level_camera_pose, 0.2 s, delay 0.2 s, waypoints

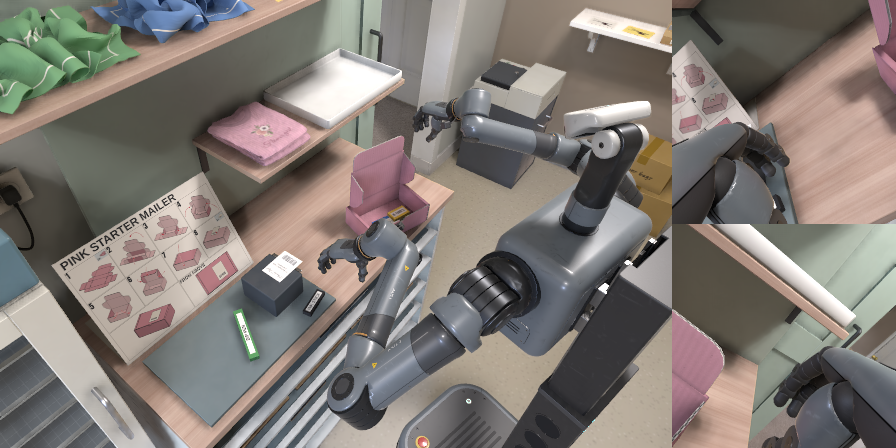R 270 837 1233, -15 97 19, -56 -24 79, 31, tips 17 23 124, 26 70 125, 6 70 125, -15 70 121. L 30 976 811, -1 100 -1, 84 0 -54, 78, tips 17 1 123, 28 -93 125, 6 -94 125, -17 -94 121. Base. Camera 1933, 0 71 71, 100 0 0
R568709558485597519444476579031t500500500i500500500m500500500r500500500 L507744453499600499584500446078t500500500i500500500m500500500r500500500 B500500500

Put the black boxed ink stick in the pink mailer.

Ri500501501 L495751437499600499590500456078
